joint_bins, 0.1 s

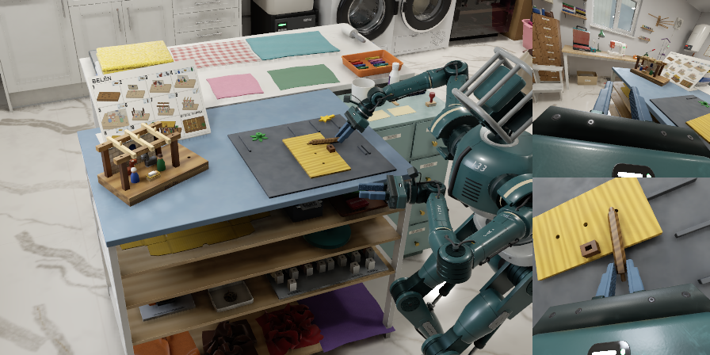R joints 62 122 -77 117 -76 34 -9, 338 -543 40, 64 1 -77, 1 -100 0, 20. L joints 84 28 -91 137 -7 -94 -92, 455 13 186, 97 -26 0, -26 -97 -1, 30. Torso joints 315. Base. Camera 1051 1421 1225, -18 -82 -55, -98 21 0

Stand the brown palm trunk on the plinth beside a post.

128 129 131 128 130 131 128 0 128 128 128 128 128 128 128 71 128 128 128 128
